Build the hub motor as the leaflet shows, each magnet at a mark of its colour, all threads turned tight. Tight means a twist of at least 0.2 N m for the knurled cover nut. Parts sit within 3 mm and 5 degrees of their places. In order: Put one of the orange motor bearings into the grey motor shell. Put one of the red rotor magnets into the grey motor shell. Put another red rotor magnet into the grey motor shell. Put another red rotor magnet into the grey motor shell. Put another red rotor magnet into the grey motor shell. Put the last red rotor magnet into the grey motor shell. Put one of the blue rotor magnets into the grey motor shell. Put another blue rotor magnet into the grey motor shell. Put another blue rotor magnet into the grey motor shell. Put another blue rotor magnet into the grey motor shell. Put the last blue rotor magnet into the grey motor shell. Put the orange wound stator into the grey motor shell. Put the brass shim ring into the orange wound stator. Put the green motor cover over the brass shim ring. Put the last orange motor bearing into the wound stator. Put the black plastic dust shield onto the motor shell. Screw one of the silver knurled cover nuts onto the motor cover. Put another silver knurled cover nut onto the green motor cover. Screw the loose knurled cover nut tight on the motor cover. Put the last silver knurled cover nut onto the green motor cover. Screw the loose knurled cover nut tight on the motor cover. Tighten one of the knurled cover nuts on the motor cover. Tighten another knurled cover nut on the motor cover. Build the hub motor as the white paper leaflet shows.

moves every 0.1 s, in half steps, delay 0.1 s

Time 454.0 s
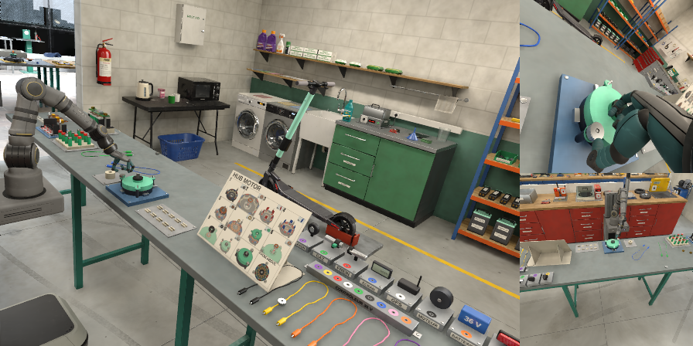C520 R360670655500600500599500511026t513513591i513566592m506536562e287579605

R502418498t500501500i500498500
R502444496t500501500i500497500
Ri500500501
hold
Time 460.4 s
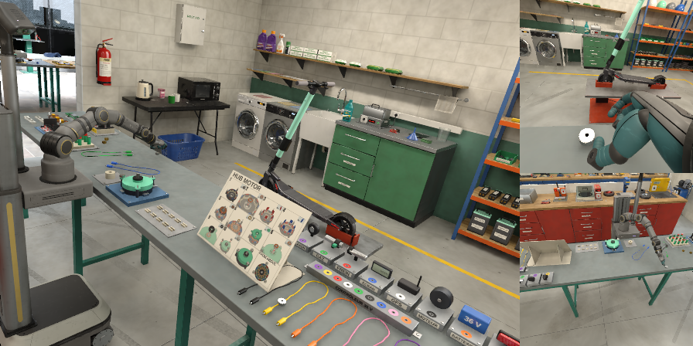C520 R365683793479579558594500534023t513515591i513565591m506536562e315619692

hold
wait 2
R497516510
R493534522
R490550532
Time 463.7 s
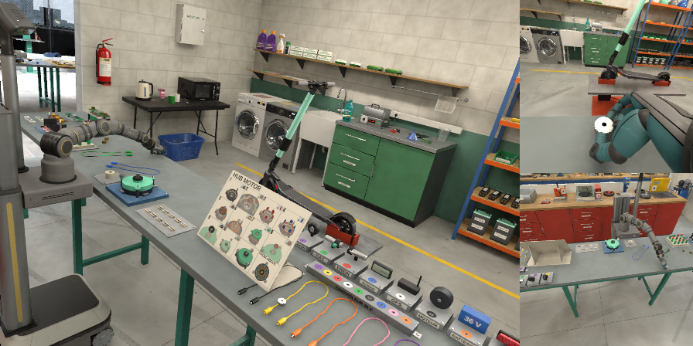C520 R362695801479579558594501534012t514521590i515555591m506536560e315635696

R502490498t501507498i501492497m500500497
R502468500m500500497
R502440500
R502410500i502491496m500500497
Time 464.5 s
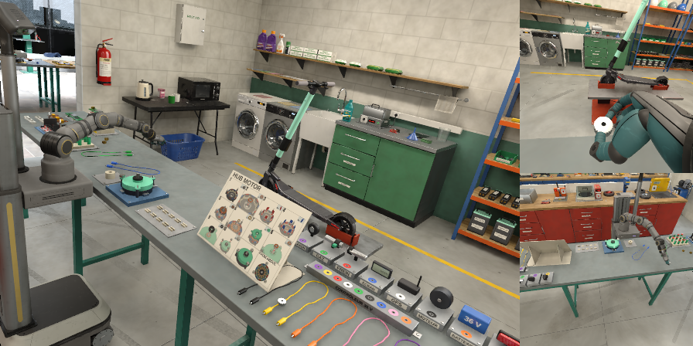C520 R362675800479579558594500534012t514521591i515555592m506537554e314624694

R517394443500496500500
R527420405500492500500
R535450374500488500500
R538476352500484500500
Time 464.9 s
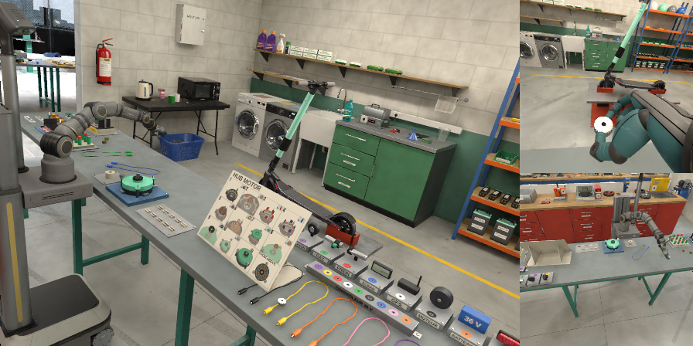C520 R366662790477579558593500536012t514522591i515555592m506537553e315607685

R536490344500482500500
R536496340500482500500
R536496340500482500500
R538496340498482500500
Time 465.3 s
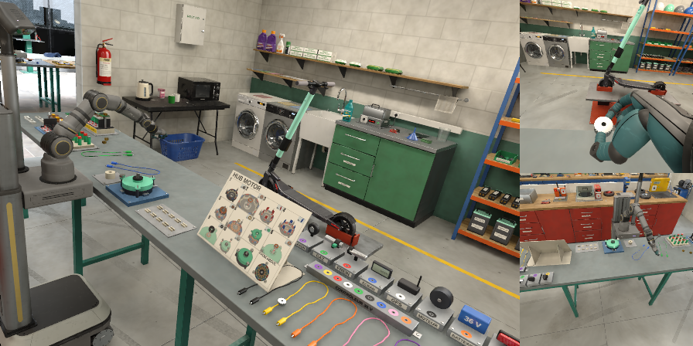C520 R371661766473578556590500544012t514522591i515555592m506537553e325593666

R538496340500482500500
R540496340500482500500
R542496340500482500500
R542494338500484500500
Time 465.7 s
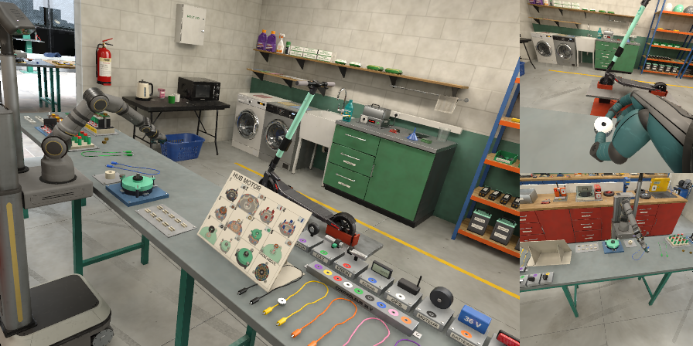C520 R377661742468579552586500552012t514522591i515555592m506537553e333590644

R542496338500484500500
R542496338502484500500
R544498338502482502500
R544498338502482502500
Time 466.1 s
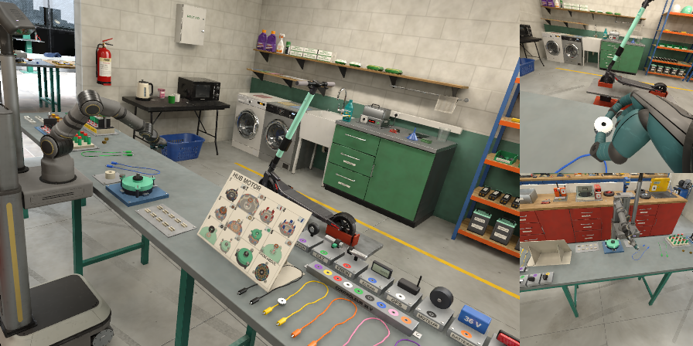C520 R383661718464579549581500559012t514522591i515555592m506537553e334590625

R544498338502484502500
R544498338500484500500
R544498338500484500500
R544498338500484500500
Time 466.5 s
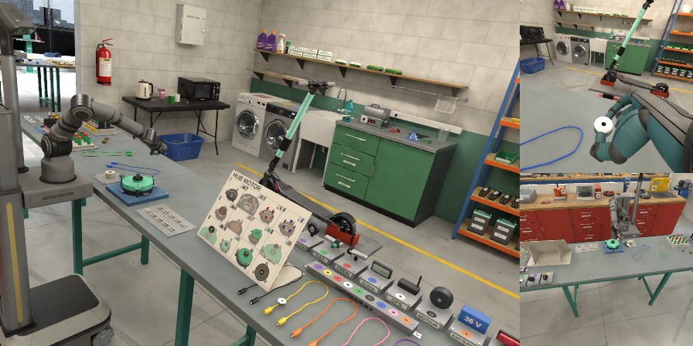C520 R389660694460579547576500565012t514522591i515555592m506537553e332593612

R542500338500484502500
R542504340500484502500t502507497i501491496
R538510350500484502500e507540446
R530528383
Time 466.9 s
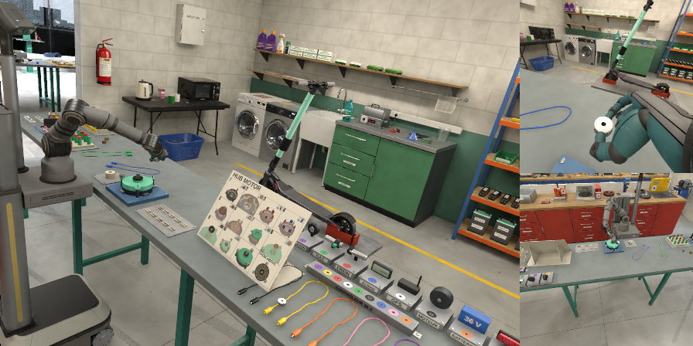C520 R395661671456579543570500571012t515521591i515555592m506537553e332597603

R518542425500492500500
R510540462
R505528486
hold
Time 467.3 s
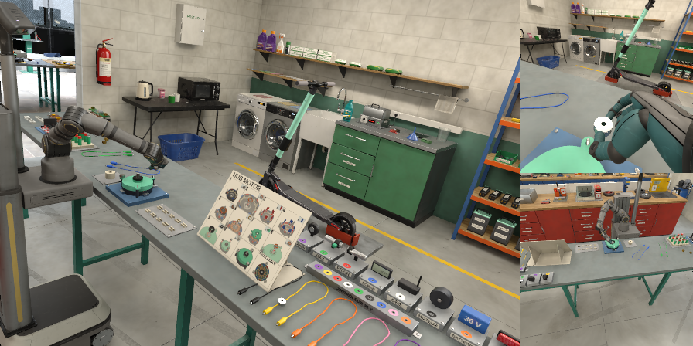C520 R398666661455579542567500574012t515521591i515555592m506537553e334602599

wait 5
R500498502
R500498504
Rt499507497
hold
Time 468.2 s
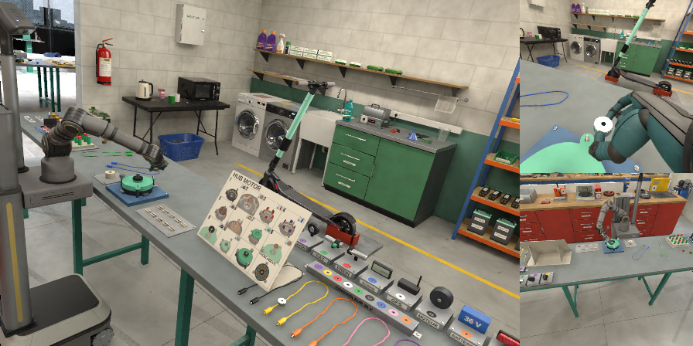C520 R398667661455579542568500574012t515521591i515555592m506537553e334602599

hold
hold
R489514511
R479528523
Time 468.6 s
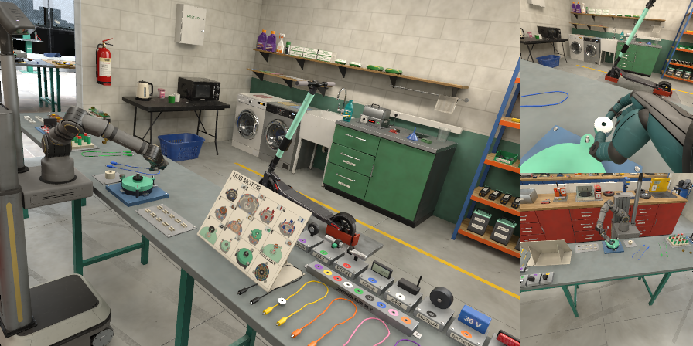C520 R398667661455579542567500574012t514522591i515555592m506537553e334602599

R472542531502500502500
R474546529
R481542521
R489534511
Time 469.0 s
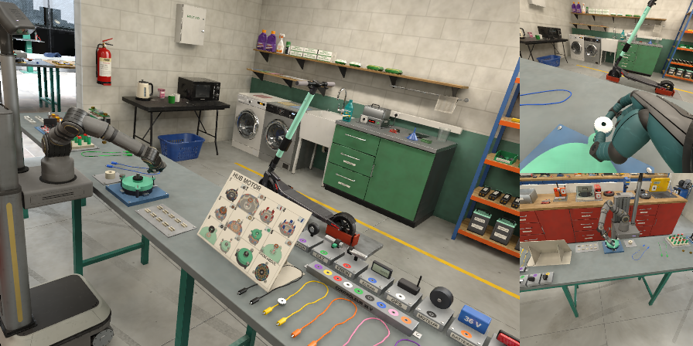C520 R394672665454578542568500574012t514522591i515555592m506537553e334603598

R496526506
R498520502
R500518502
R500516502
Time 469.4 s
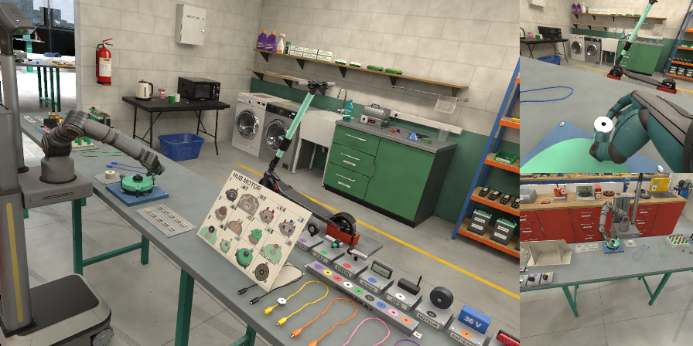C520 R393676666454578542567500574012t514522591i515555592m506537553e335605598

R500512502
hold
hold
hold
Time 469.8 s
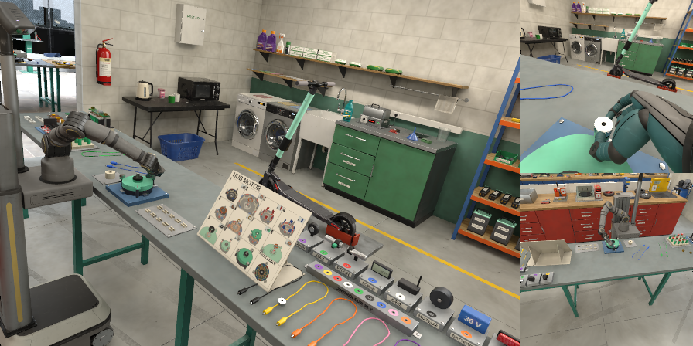C520 R393678666454578542568500574012t514521591i515555592m506537553e336606597

R502500502
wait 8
Rt500504498i501495498
Rt500500499i500499500
Rt500499500i500501500
Rt500498500i500502500
Rt500497500i500503500
Rt499497500i499503500
Rt499495500i499506500m500499503
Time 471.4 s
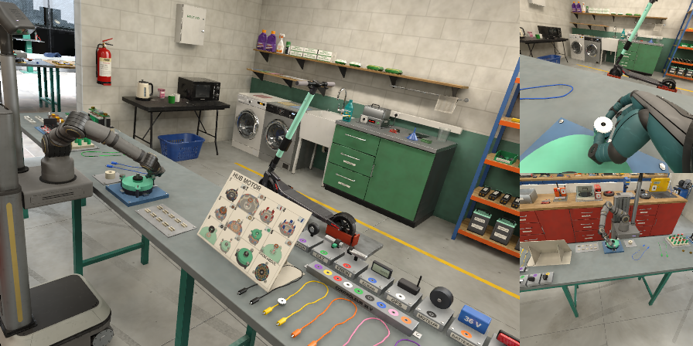C520 R393678666454578542568500574017t514518591i514558592m506537553e336606598

Rt499498500m500499506
Rm500499506
Rm500500505
R500500500492500492500m500500503
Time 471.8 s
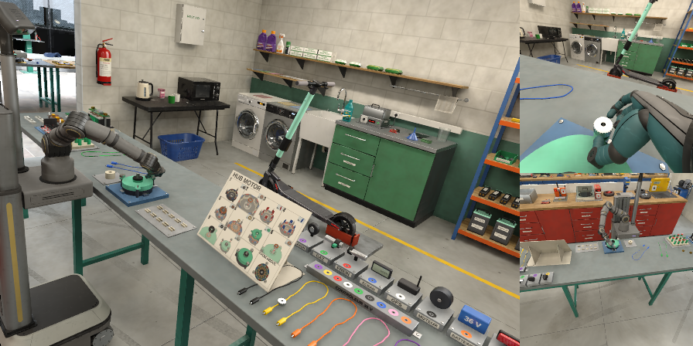C520 R393678666454578542568500574021t514516591i514563592m506536560e336606598

R498500502477500477500m500500502
R496498504458500456500
R494496506439500437500
R494496506434500428500m500501501
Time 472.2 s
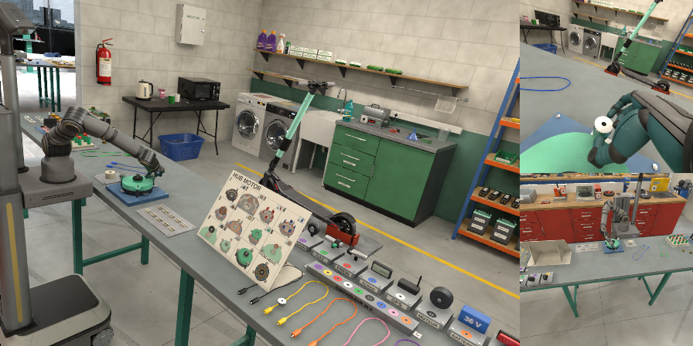C520 R393678666468590529568500574021t513516591i514563592m506536562e331598602

R494496506437500433500
R496496502453500449500
R498496502472498468500
R500498500
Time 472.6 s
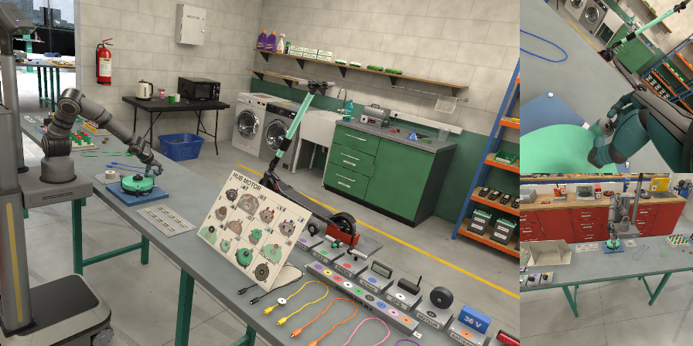C520 R393678665496600503568500574021t513516591i514563592m506537562e324587612

hold
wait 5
R500502500
hold
hold
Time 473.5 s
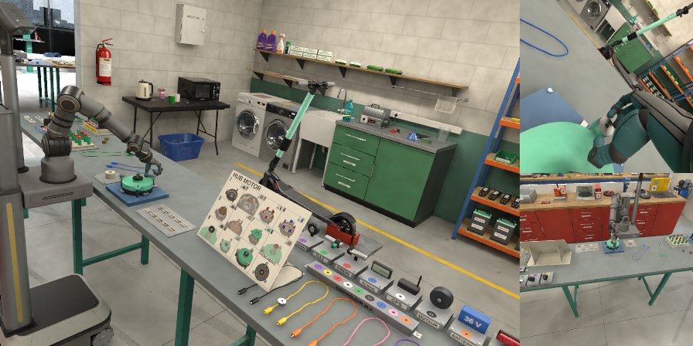C520 R393678665500600500567500574021t513516591i514563592m506537563e322585614

hold
hold
R500500502500502500500t501505500i501495500
R500500502500504500500
R500500502500508500500i501495500
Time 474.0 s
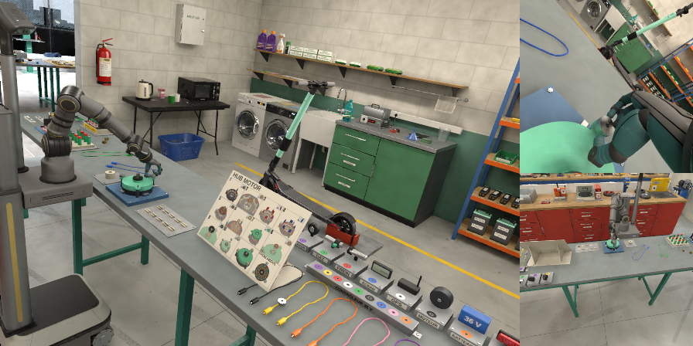C520 R393678665500600500568500574017t514519591i514559592m506537563e322585615

R500500502500512500500i500495500
R500500500500522500500t500502500i500495500
R500500500500532500500t500501499i500500499
R500500500500542500500i501497498m500500499
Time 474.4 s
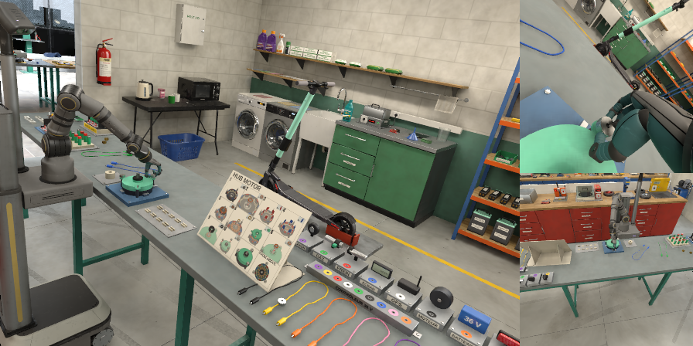C520 R393678665500600500574500567013t514521591i514556592m506537563e320584618

R500500500498546500500t500504498i501494497m500500497
R500498500500548500500t500506497i501491496
R500498500500548500500t501506498i501492497m500500497
R500498498500548500500t501507498i501490497m500500497
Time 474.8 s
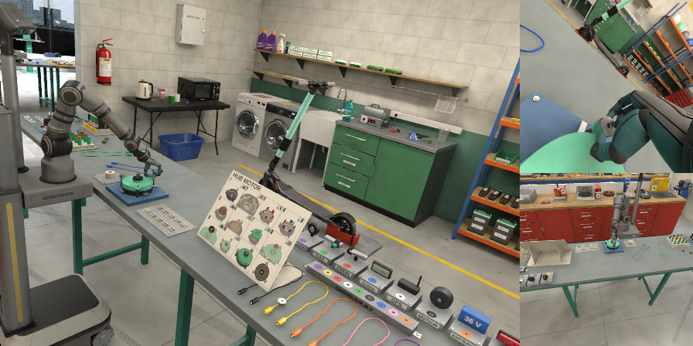C520 R393679665500600500588500548012t514522590i514556591m506537559e317580628

R500498498500544500500
R500496500500542500500m500500497
R498498500500540500500e477498555
R498498500500538500500
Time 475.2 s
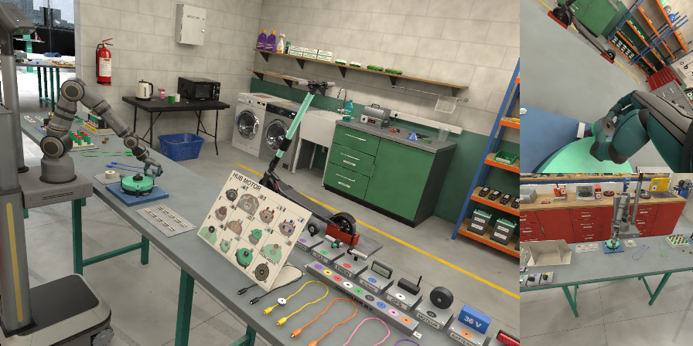C520 R393679665499600500596501527012t514522591i514555592m506537556e313579639

R498498498498538500500t501507497m500500498
R500498498498540500500e484502541
R500498498498550500500
R500496498498554498500m500501498
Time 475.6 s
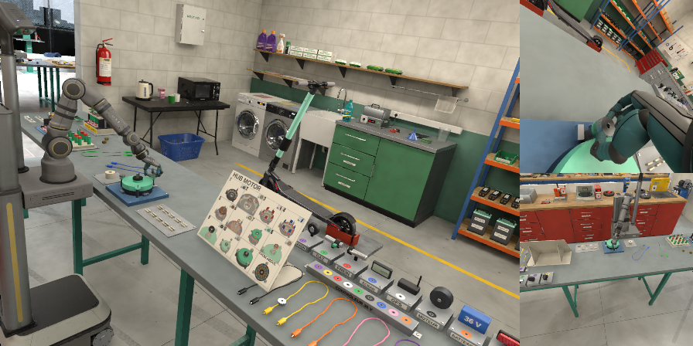C520 R393679665499600500600501506011t514522591i514555592m506537554e311580645

R500496498498544498500
R500496498498528498500
hold
hold
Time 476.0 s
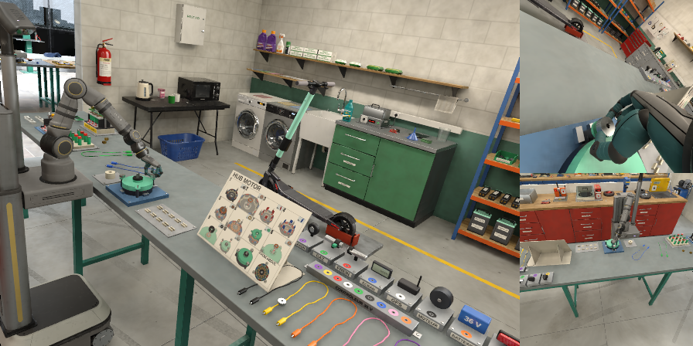C520 R393679665500600500599500487012t514522591i514555592m506538553e309580650

hold
hold
R496498500t500505498i501493497
R492498502t500502499i500498499
R490498501t500499500i500501500
